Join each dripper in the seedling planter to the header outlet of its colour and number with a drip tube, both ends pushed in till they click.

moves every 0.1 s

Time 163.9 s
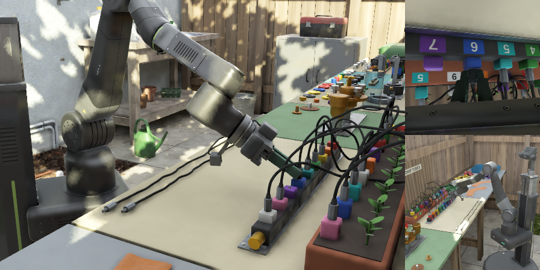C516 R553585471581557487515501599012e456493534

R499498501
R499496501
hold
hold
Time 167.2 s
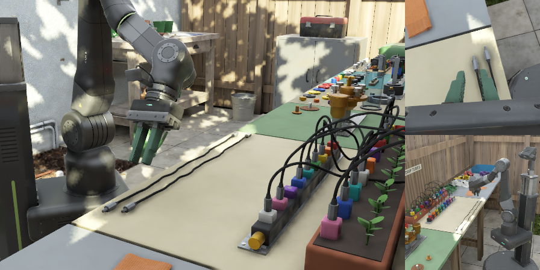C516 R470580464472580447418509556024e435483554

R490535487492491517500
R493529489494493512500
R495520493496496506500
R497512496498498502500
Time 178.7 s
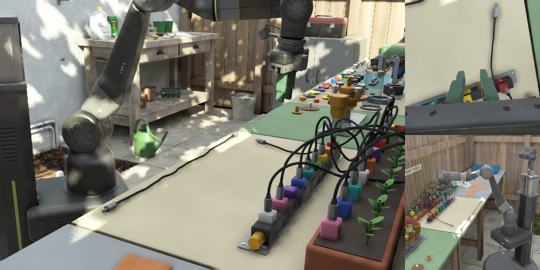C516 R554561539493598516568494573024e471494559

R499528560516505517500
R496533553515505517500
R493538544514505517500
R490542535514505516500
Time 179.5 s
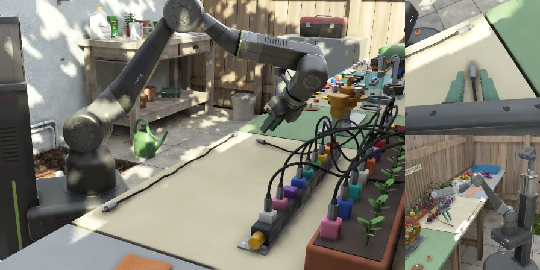C516 R549590570460577549578500563024e489507562

R496508503
R498503501
hold
hold
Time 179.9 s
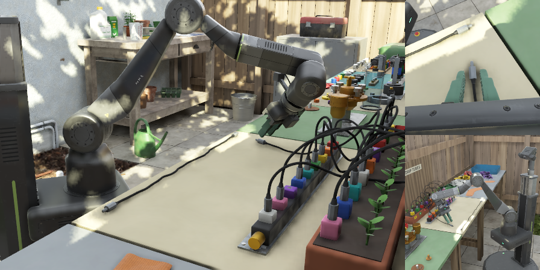C516 R548592570460576550578500562024e490507561

R499502502
R498506503
R496509504
R495511504500499500500
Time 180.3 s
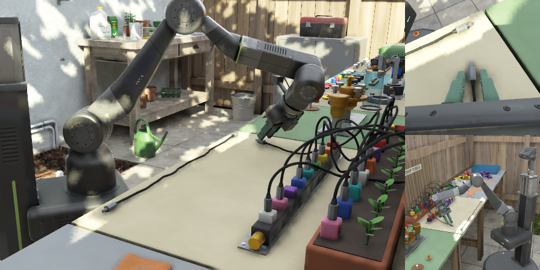C516 R547595571460576550578500563024e490507562

R496510504
R498508503
hold
R498500501
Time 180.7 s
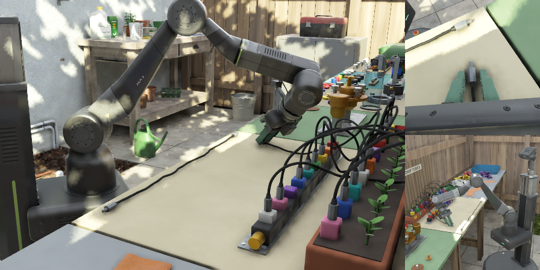C516 R547598572459576550578500563024e491508562

hold
hold
R499499500500500500476
hold
hold
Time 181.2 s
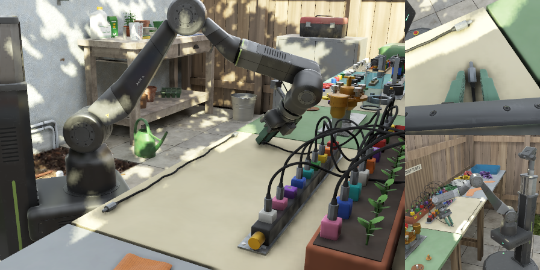C516 R547598572459576550578500563022e491508562

hold
hold
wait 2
R500494500499500499500
R501488498498499498500
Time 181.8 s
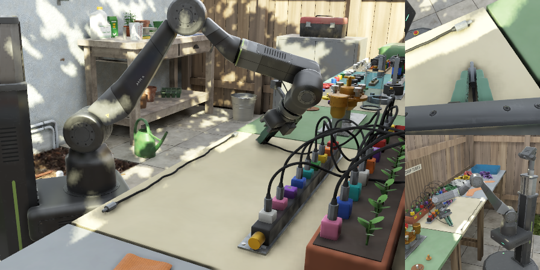C516 R547598572459576550578500563012e490508562

R504478495495499495500
R506469491492499492500
R509460487487498487500
R512456483484497483500
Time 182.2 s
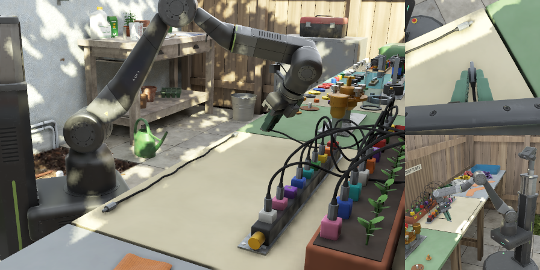C516 R549588569466584542577499564012e483502564

R513456479481497481500
R513460474479497480500
R513465467479497479500
R513470462479497479500
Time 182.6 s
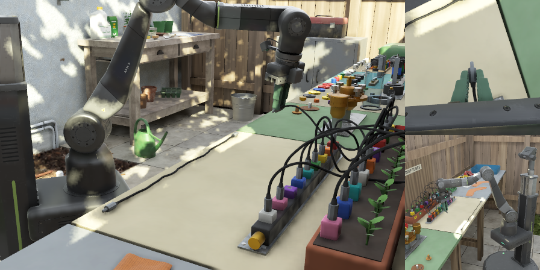C516 R556569557494599512572496569012e469493567

R514477458479497479500
R516484458478496479500
R519494460478497478500
R523503464479497478500
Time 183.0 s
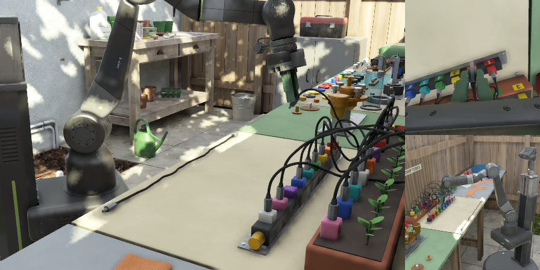C516 R562561542521597486568496573012e460489567

R528513468479497479500
R530521473480497480500
R529527479483497483500
R526528483487498487500
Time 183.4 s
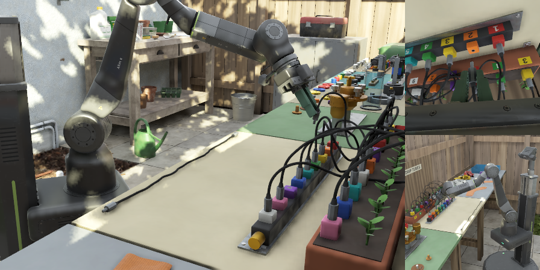C516 R576569528550576459564499577012e462490566

R519527488492498491500
R512524492496499495500
R506517496
R502510498
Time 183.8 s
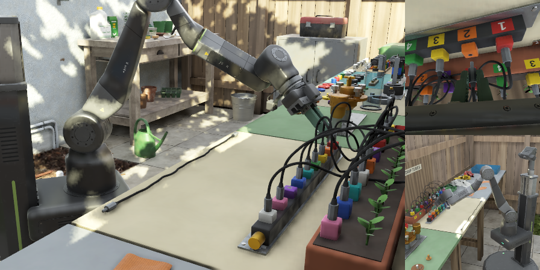C516 R582578524557568454563500578012e470494564

R499504499
hold
hold
hold
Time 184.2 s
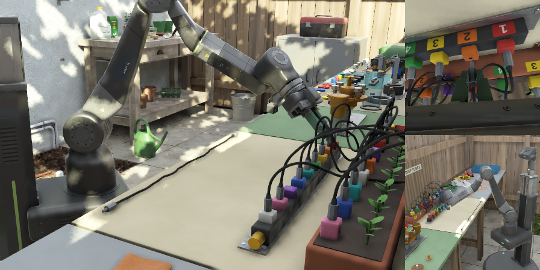C516 R582580524557569454563500578012e471494564

R498501500497500498500
R497503500495500496500
R497506501
R498507501499499498500
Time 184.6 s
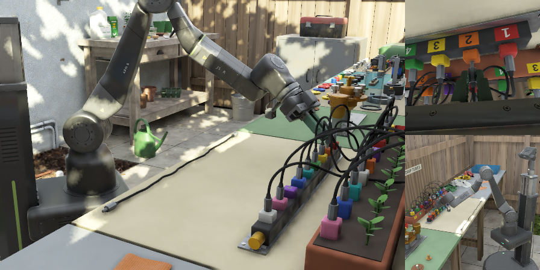C516 R582581524559564451563501578012e471494564

R499507501
R499507500
hold
R499505500
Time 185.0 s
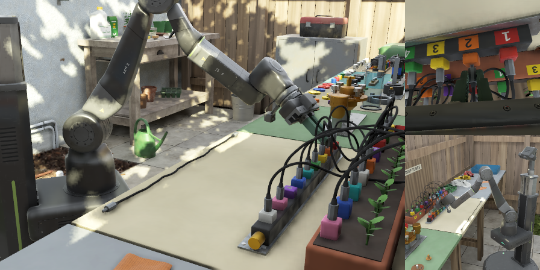C516 R582583524561563451562501578012e472495563

hold
hold
R499509500
R499513500
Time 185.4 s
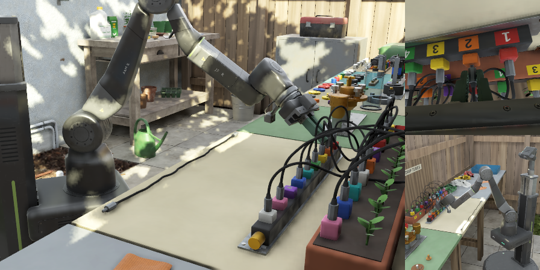C516 R582583524561562451562501578012e472495563

R499518500
R499523500
R499523500
R499522500
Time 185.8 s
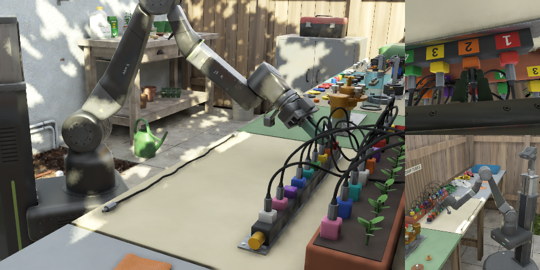C516 R582585524562560450562500578012e473495562

R499517500
R499509500
R499502500
R499496500
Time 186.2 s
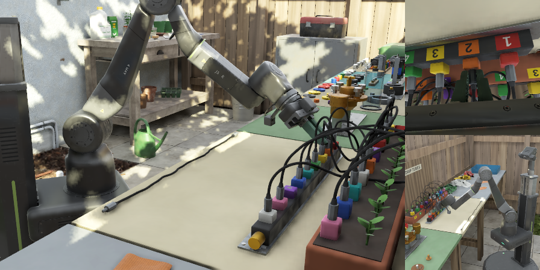C516 R582585524561563451562501578012e473495562

R499494500
hold
hold
R499495501499500499512
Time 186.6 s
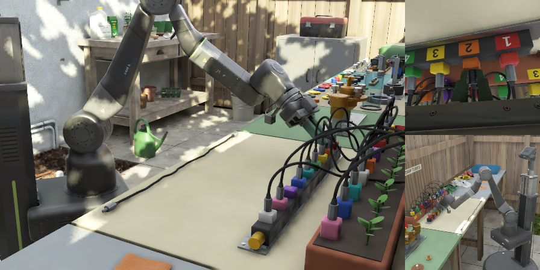C516 R582585524559565452562501578012e473495563

R499496501
R499498501
hold
R496497502
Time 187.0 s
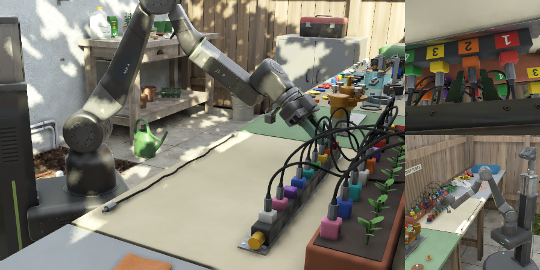C516 R582584524560564452562501578024e473495563

R493495504
R487487506500499502500
R480478507499498504500
R471469506498495508500
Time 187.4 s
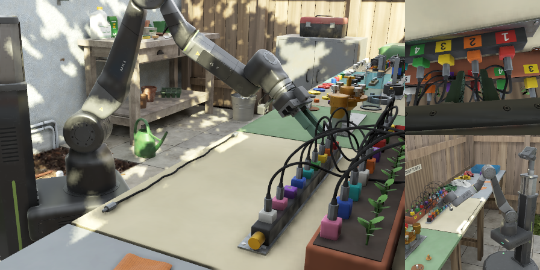C516 R575578526558566452560504580024e467492565

R463464502498492512500
R456462497497488517500
R451465491496486521500
R447473484496485522500
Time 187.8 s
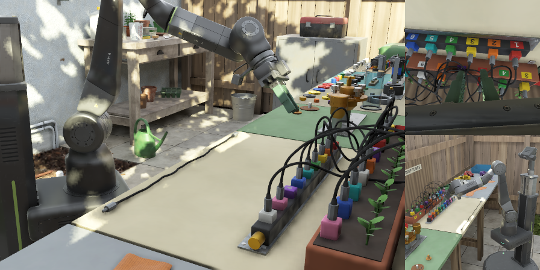C516 R557563524548577459542522588024e447485566

R445483478496484523500
R443494472496484523500
R442502468496485523500
R441507465495485523500
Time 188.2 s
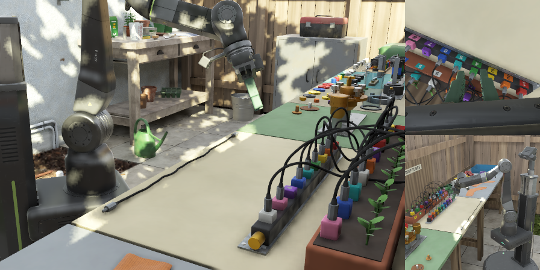C516 R533561512531588463511535593024e434482565

R440508464495485523500
R440507463495485523500
R440507463495485523500
R441507464495485523500
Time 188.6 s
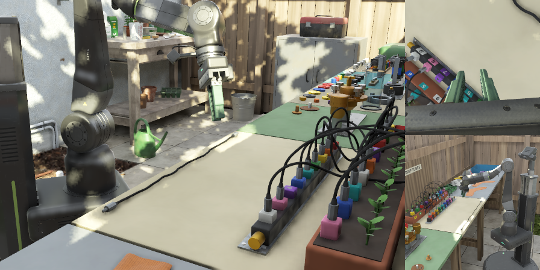C516 R508564497511592462477540589024e428481564

R440508464495485524500
R440508463495485523500
R440507463495485523500
R441507464495485523500
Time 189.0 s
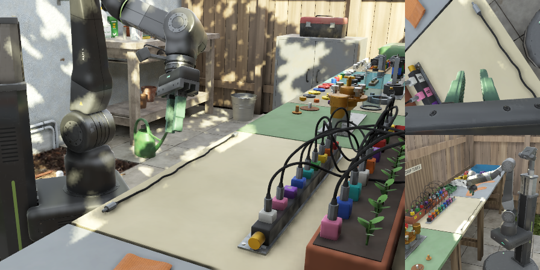C516 R487567483493590457449534579024e425481563

R443509465495485523500
R449515466495485523500
R457523469494484523500
R468532473495485522500
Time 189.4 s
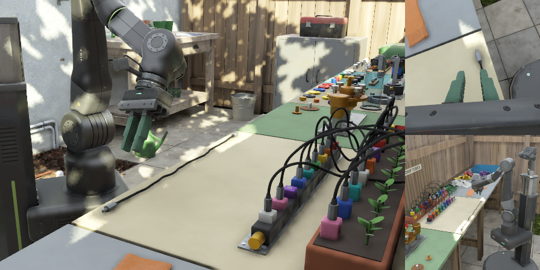C516 R464575468474580446422515561024e427481560

R477538477495487520500
R485538481496490515500
R491534486497492511500
R495524492499495506500
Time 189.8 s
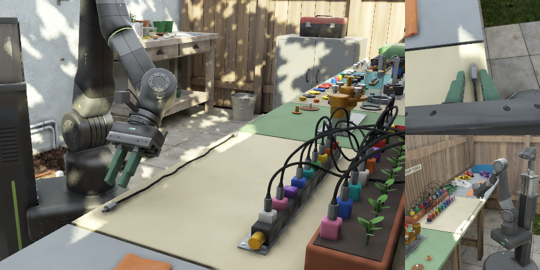C516 R458590460466571438413501549024e437484549

R497514496
R498505499499500500500
R499501500
hold
hold
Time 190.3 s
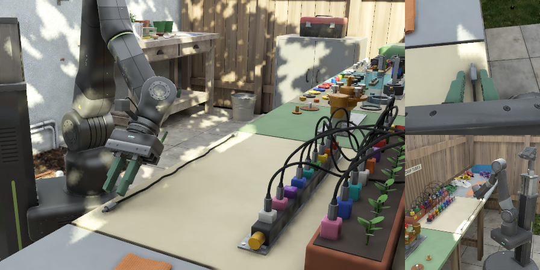C516 R458592459466571438412501548024e440485546

hold
hold
hold
R501500501
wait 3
R499503500
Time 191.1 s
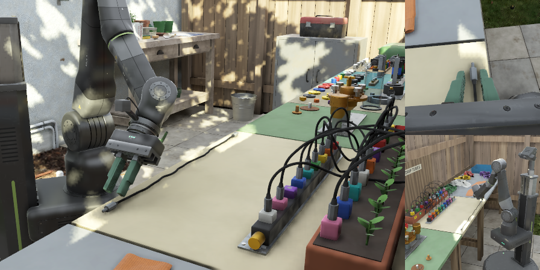C516 R458592459466571438412501548024e440485545

R498506498
R497510497500499500500
R497511497
R497510497
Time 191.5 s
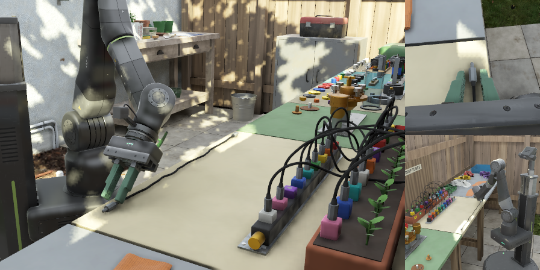C516 R457596458467571438412500548024e441486542

R498508497
hold
hold
hold
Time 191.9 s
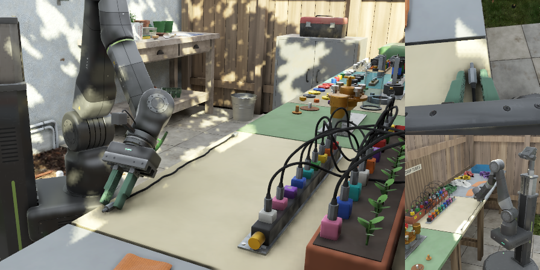C516 R456598457467571438412501548024e442487540

R500500501500500500476
hold
hold
hold
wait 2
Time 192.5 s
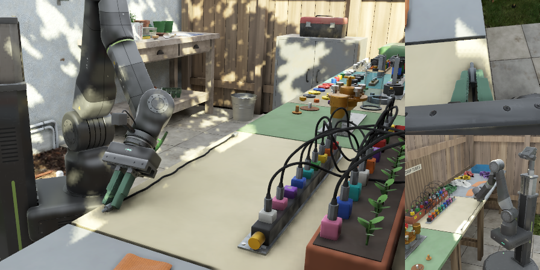C516 R457598457467571438412500548012e443487540

R500496501
R501491503
R503482506501502497500
R505472509503505493500
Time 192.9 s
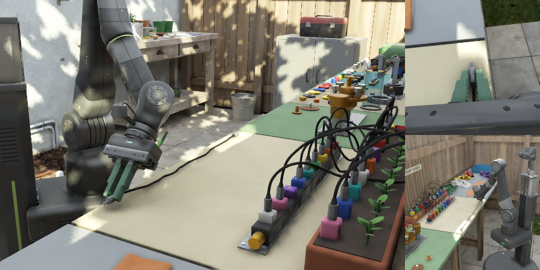C516 R457595458467572438413502548012e440486543

R507462514505509488500
R511455518506512484500
R517455519508514480500
R526460517509515478500
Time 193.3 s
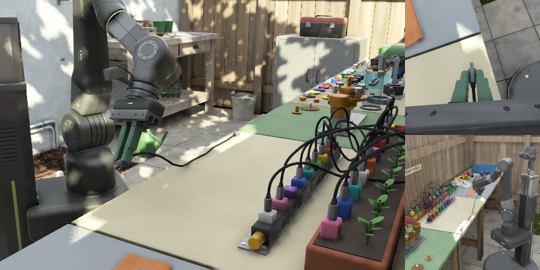C516 R463575465478585452426518565012e429482557

R536469512510516477500
R545477506510516477500
R551483501509516476500
R555487499509516476500
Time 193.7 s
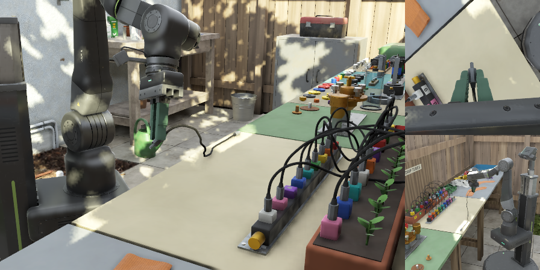C516 R483566468500594467452529583012e429482557

R557489499509516476500
R558489498509517476500
R558489498509517476500
R557491497509516476500
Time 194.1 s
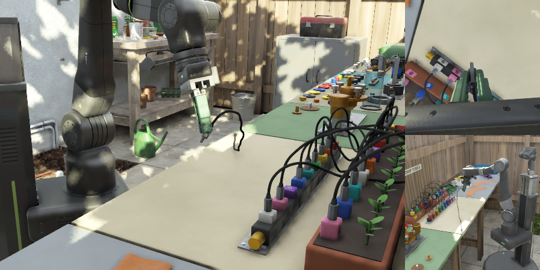C516 R508561467526594477483528595012e436483552

R556495496509516476500
R553501494509516476500
R550511492509516476500
R546519489509516476500
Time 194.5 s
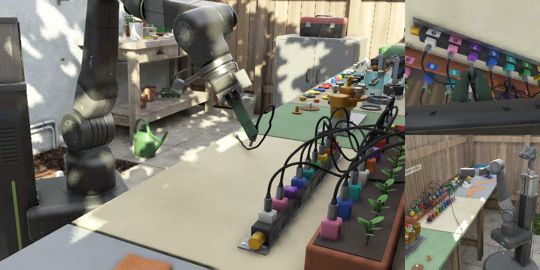C516 R528562465548585481510517598012e443486546

R541525488508515479500
R535529488506512483500
R527529490504509488500
R518526492502506492500
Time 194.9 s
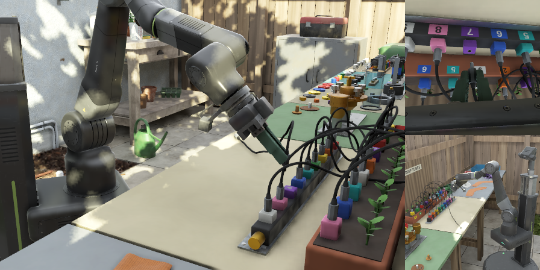C516 R543573460565573478530502596012e452490538

R509520495
R503513498
R500507500500500500500
hold
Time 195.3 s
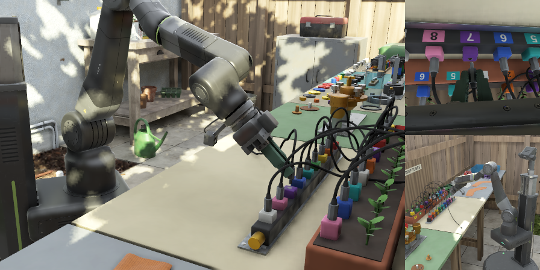C516 R546580458567571477532500595012e455492535

hold
hold
hold
R500502500
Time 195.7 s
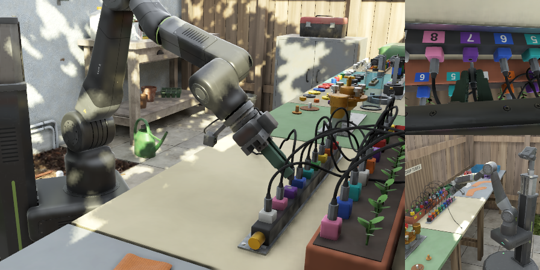C516 R546580458567571477532500595012e456492535

R499504499
R499506499
R499508500
R499510501
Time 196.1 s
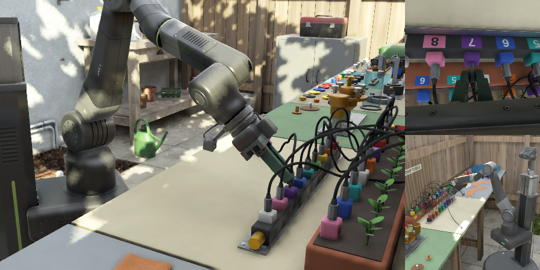C516 R546583458567571477532500595012e456493534

R500513501
R500516501
R500521501
R500520501
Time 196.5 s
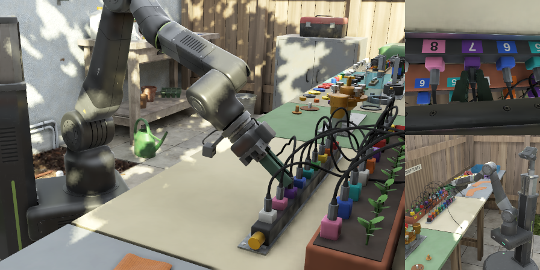C516 R546585458569568476532501595012e457493533

R500522501
R500518501
R500513501
R500506501
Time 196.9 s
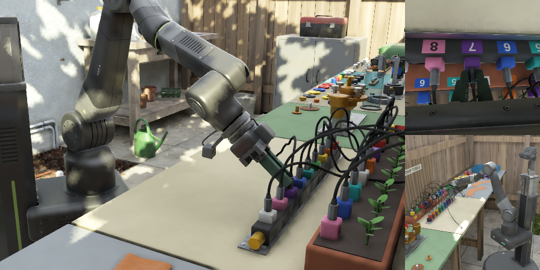C516 R546585458569568476532500595012e457493533

R500499501
R500498501
hold
hold
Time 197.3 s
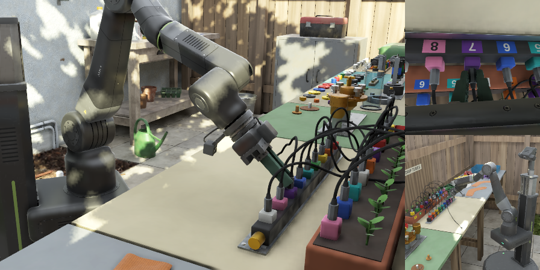C516 R546585458567571477532500595012e457494534

hold
hold
hold
R499498501500500499512
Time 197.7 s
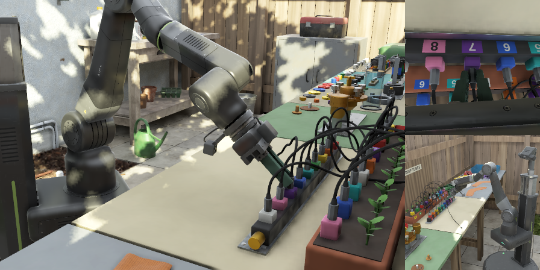C516 R546585458567571477532500595012e457493534

R500499501
hold
R499499501
R497497502
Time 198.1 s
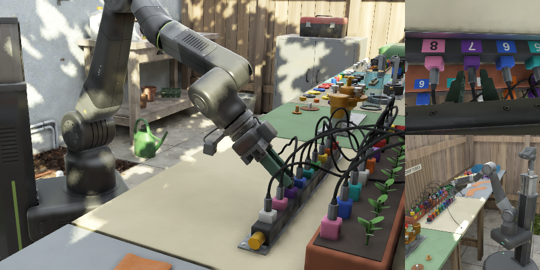C516 R546584458567571477532500595024e457493534

R494493503
R489486507501501501500
R484478512503502503500
R480470520506504506500
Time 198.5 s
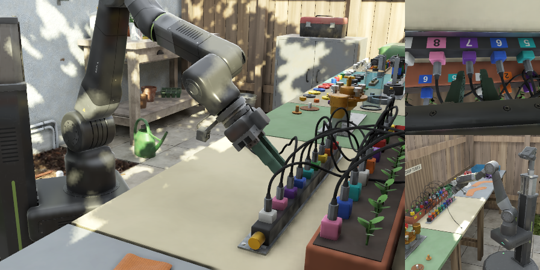C516 R541577462565573478534498594024e453490538

R477465528509506508500
R477463538512508511500
R480466546514509514500
R485474552516510515500
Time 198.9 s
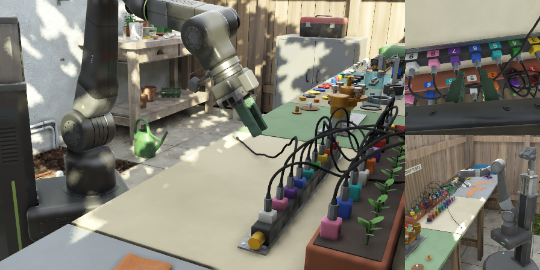C516 R532563478549586486546489588024e443485550

R490485557517510515500
R495496562517510515500
R499504567516510515500
R501507569516510515500
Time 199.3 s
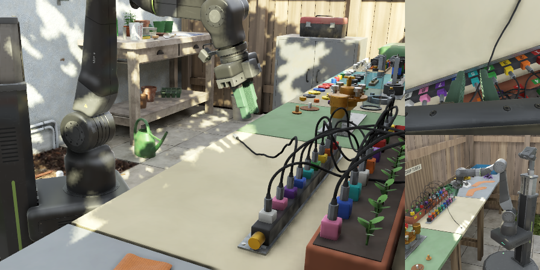C516 R530561501531595499560481578024e440483556

R502508569517510515500
R502509569518510515500
R502509570518510515500
R502509570517510515500
